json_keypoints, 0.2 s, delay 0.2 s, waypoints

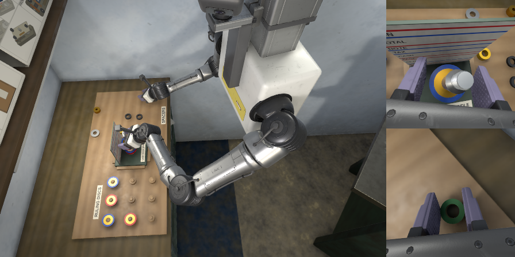R 393 -447 886, 55 -53 -64, -70 -72 0, 34. L 524 -129 996, 67 -37 -64, -49 -87 0, 65. Base. Camera 391 515 2068, -15 -49 -86, -95 30 -1
{"right": {"points": [326.9, -382.6, 963.0, 411.4, -427.3, 885.6, 374.0, -465.8, 885.7]}, "left": {"points": [444.0, -84.5, 1073.5, 503.2, -166.4, 996.1, 544.8, -92.3, 996.2]}, "base": [0.0, 0.0, 0.000]}

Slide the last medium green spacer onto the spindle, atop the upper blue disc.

{"right": {"points": [327.1, -381.8, 976.4, 410.0, -428.1, 899.1, 376.4, -463.1, 899.2]}, "left": {"points": [437.0, -79.5, 1074.7, 496.4, -161.4, 997.3, 537.9, -87.2, 997.4]}}
